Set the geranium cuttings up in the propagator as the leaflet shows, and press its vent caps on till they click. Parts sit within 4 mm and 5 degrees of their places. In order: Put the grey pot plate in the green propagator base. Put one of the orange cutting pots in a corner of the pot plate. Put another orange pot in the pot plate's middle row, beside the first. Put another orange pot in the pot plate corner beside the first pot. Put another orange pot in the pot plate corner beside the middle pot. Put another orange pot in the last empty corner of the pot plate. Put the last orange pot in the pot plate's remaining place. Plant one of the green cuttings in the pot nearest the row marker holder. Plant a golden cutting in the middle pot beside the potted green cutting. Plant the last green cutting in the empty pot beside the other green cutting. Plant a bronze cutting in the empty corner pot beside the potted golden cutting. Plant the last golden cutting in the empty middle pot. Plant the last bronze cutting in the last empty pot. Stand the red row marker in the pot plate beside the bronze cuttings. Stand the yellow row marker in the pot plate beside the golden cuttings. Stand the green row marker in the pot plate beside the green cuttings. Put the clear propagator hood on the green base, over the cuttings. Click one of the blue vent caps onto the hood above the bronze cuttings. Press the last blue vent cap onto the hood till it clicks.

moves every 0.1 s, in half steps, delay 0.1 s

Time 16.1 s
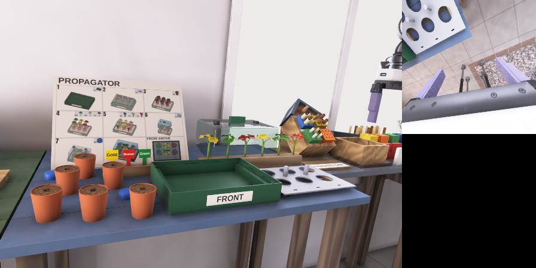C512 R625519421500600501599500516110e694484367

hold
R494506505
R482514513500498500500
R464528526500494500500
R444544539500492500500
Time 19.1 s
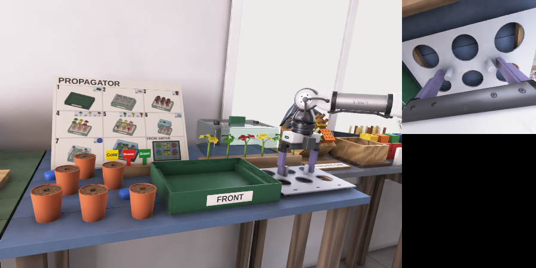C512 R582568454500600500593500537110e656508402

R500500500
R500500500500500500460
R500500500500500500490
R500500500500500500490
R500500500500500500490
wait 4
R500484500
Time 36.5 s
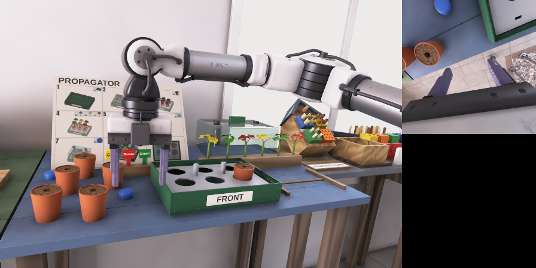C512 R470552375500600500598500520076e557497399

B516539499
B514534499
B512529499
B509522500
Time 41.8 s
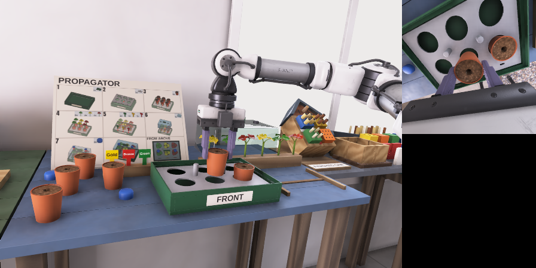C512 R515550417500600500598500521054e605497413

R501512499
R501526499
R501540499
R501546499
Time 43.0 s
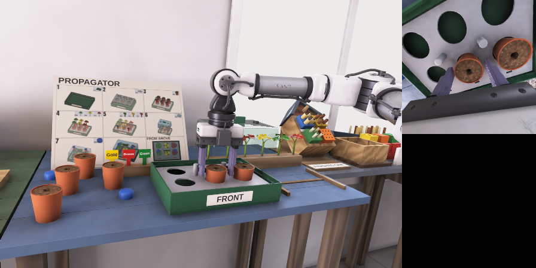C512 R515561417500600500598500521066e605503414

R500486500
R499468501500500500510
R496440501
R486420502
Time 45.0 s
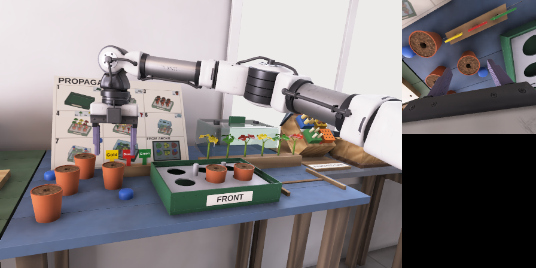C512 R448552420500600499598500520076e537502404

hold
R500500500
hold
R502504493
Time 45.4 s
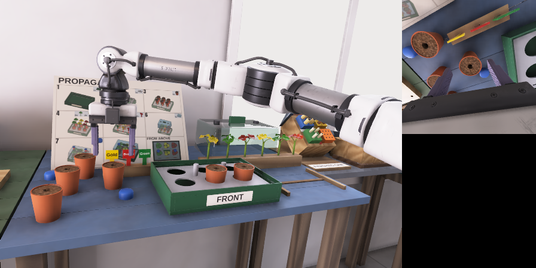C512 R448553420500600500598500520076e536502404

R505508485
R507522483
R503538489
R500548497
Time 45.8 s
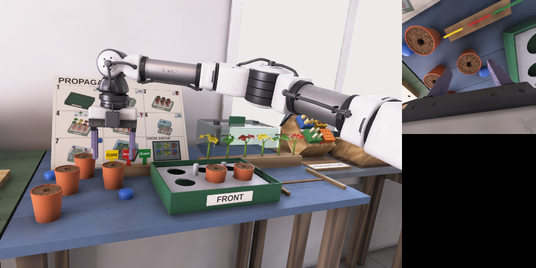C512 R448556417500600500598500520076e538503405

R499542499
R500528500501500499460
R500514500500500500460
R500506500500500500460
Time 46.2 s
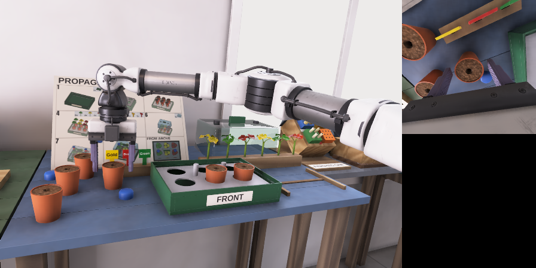C512 R448563417500600501598500520076e538507405

hold
R500500500500500500460
R500500500500500500460
R500500500500500500490
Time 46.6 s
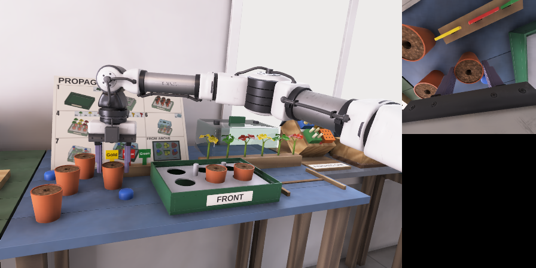C512 R448563417500600500598500520055e538507405

R500500500500500500490
R500500500500500500490
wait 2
R500484500
R504466502
R515436505
R535420512
R561426521
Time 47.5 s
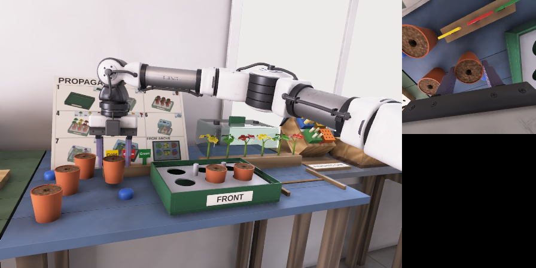C512 R449557417500600500598500520055e539504406

R586448528
R600470534
R607484536
R608490535
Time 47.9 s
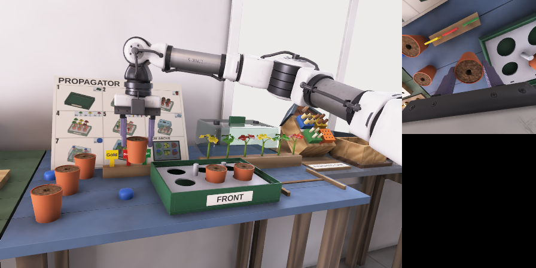C512 R465546423500600501598500520055e554497411

R608492535
R608490535
R608492535
R608492535
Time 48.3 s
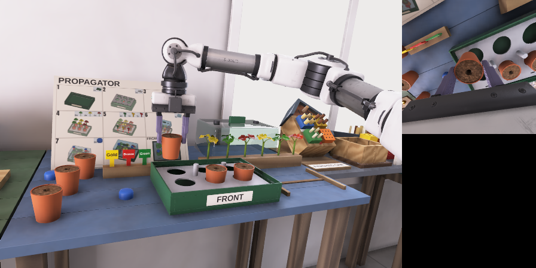C512 R487544429500600501598500520055e576496415

R608492535
R608492535
R608496535
R601514533499500501500
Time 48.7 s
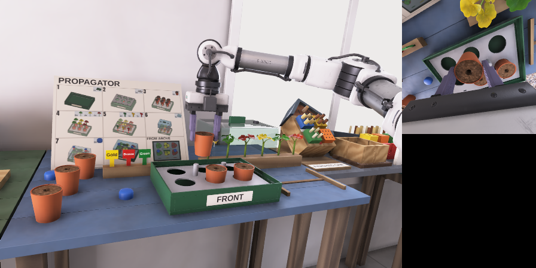C512 R509543436500600501598500520055e596495414

R588538529
R557560519
R526570509
R506558500
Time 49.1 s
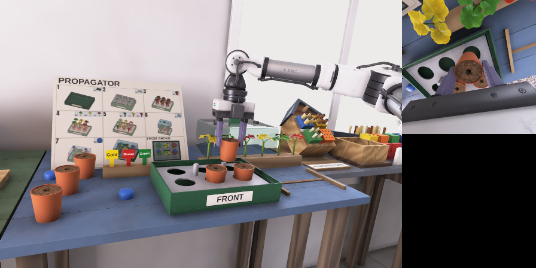C512 R526549442500600500598500520055e611500412

R501540499
R500518500
hold
hold
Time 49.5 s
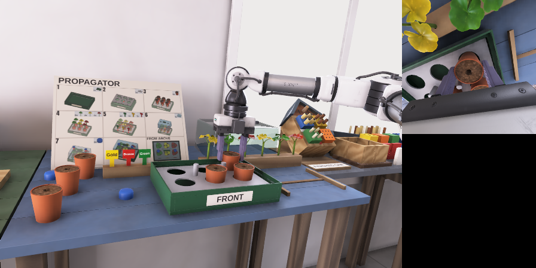C512 R527558442500600500598500520055e612504412

hold
R500504500
R501508499
R501512499
R503510500
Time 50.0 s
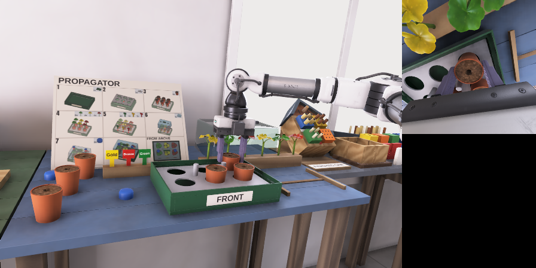C512 R527560442500600500598500520055e612505412

R500508500
R500504500500500500511
hold
hold
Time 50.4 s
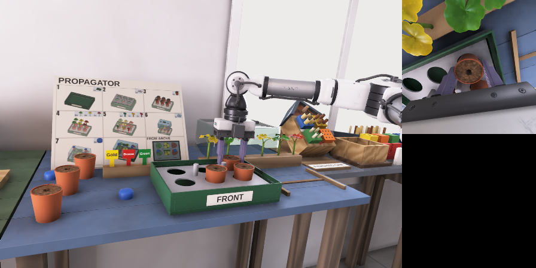C512 R527561442500600500598500520063e613505412

hold
R500498500
R500484500
R500464500500500500510
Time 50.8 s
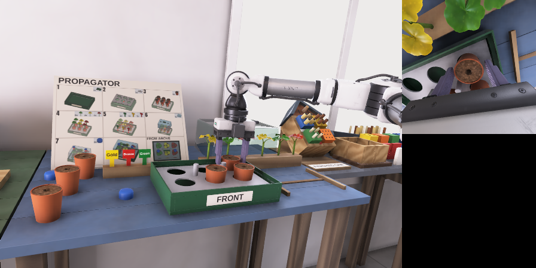C512 R527561442500600500598500520066e613505412

R495434497
R484416491
R458420473
R435442456
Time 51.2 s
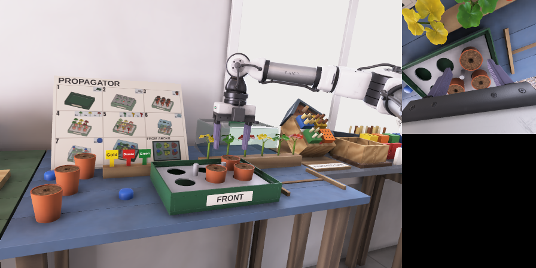C512 R525547441500600500598500520076e611500411

R416472441
R409496437
R406510434
R405512435
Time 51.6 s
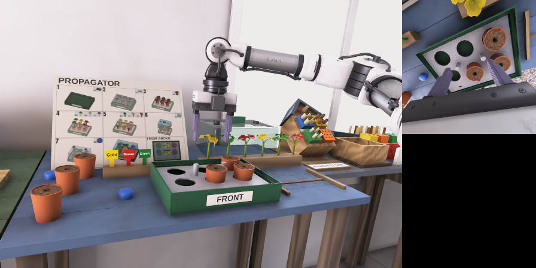C512 R508542429500600500598500520076e599495413

R405512435500500500500
R405514435
R405514435
R405512435
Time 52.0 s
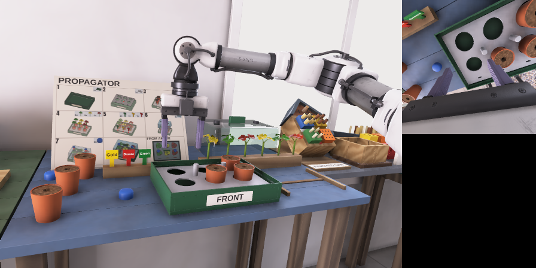C512 R489545416500600500598500520076e581494415

R406512436500500500500
R406512434
R406514434
R405514435
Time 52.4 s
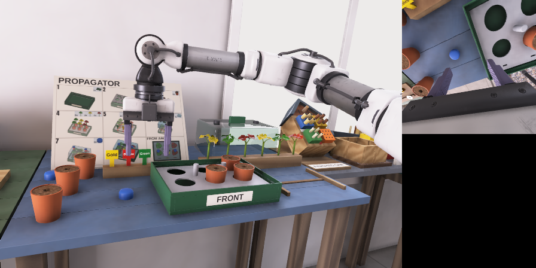C512 R467548402500600500598500520076e557495411

R405512435
R405512435
R405512435
R406514436501500499500
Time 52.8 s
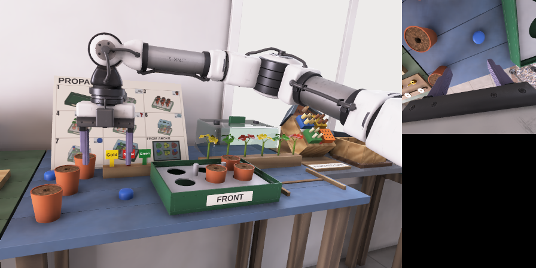C512 R450550390500600500598500520076e542497406

R409514437
R414512440
R433510455
R455506470
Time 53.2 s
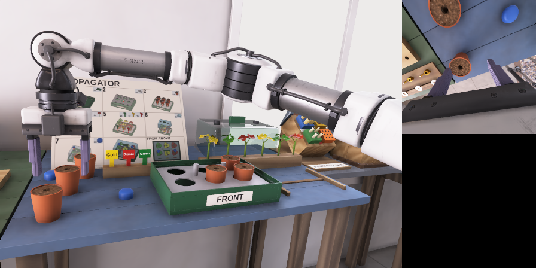C512 R433552378501600500598499520076e523500393

R478502487
hold
hold
hold
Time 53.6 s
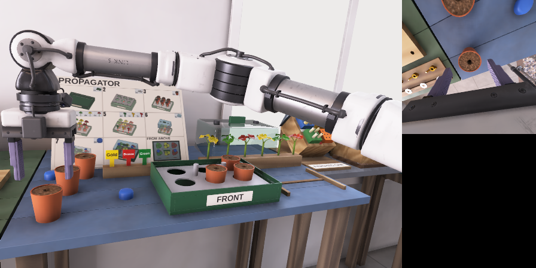C512 R428553375501600500598499520076e517501387

hold
R501510501
R503522500
R503538500
R500544500
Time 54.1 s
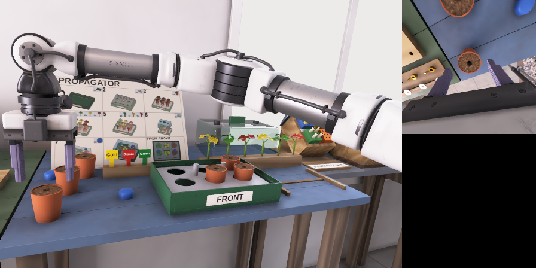C512 R429554375501600500598499520076e518502388

R500542500
R500532500501500501460
R501518499501500501460
R500508500500500500460
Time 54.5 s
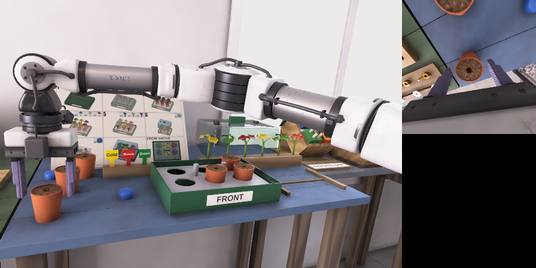C512 R429562375500600500598500520076e518505389

R500502500
R500500500500500500460
R500500500500500500460
R500500500500500500490
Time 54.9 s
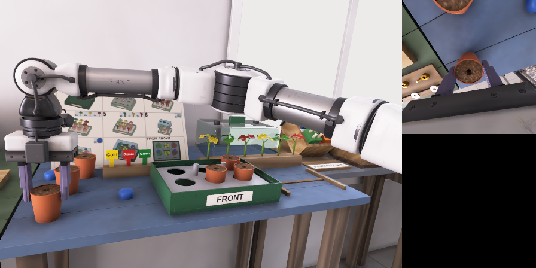C512 R429563375500600500598500520054e518506389

R500500500500500500490
R500500500500500500490
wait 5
R501484501
R507470505
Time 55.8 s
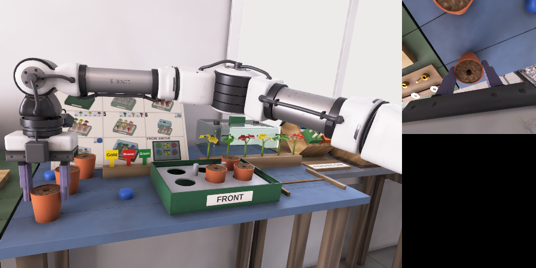C512 R429563375500600500598500520053e518506389

R534460518
R565462534
R588466548
R595470550
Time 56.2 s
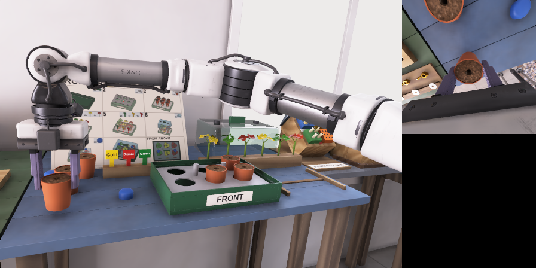C512 R435557378500600501598500520053e524502394

R598474550
R600474550
R600474550
R599474551
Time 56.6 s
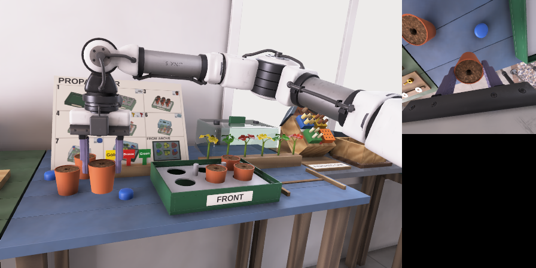C512 R454552388500600501598500520053e543497406

R599474551e600476529
R599474551
R599474551
R598478550
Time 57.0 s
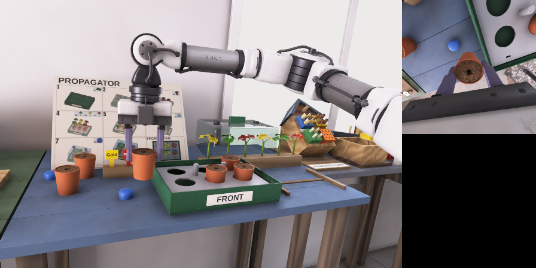C512 R474547398500600501598500520053e563493412

R593498548499500501500
R583524542
R555552529
R526564511
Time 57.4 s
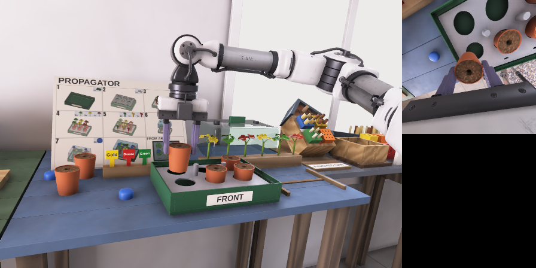C512 R493546408499600500598500520053e583494415

R507556502
R501538499
R500518500
hold
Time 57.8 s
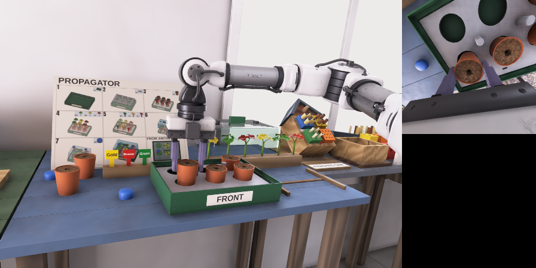C512 R496557409500600500598500520053e587499416

hold
R500506500
R499510501
R497514500
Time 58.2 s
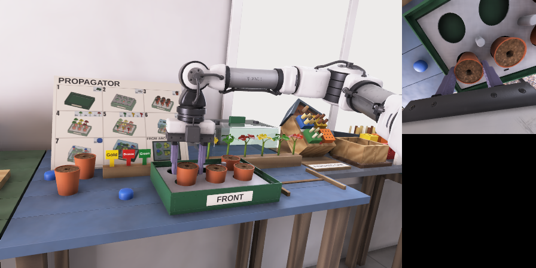C512 R496559409500600500598500520053e587499416

R497512500
R499510499
R500504500500500500513
hold
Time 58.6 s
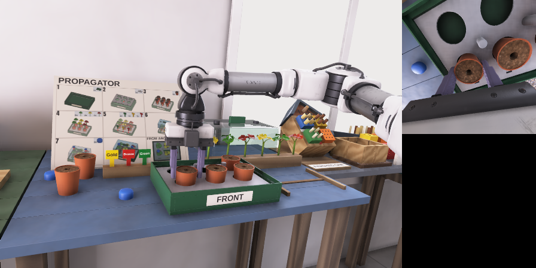C512 R496561409500600500598500520053e586500416

hold
hold
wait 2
R500498500
R500486500
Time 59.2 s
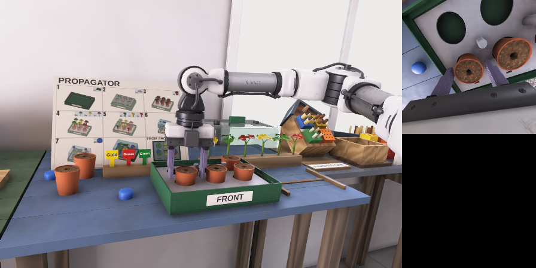C512 R496561410500600500598500520066e586500416

R499466501500500500510
R493436501
R482416500
R449422497
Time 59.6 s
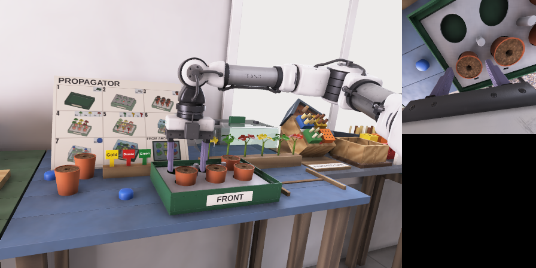C512 R495555410500600500598500520076e586497416

R418446495
R397482492
R390506493
R389520492
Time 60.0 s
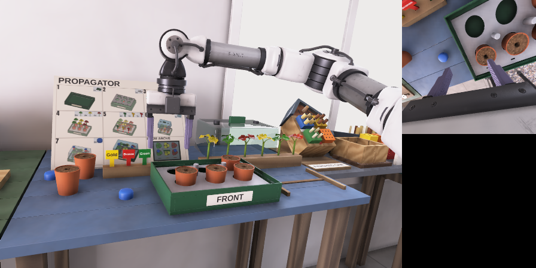C512 R481543409500600500598500520076e571492414

R387524493
R387524493
R387524493
R387524493
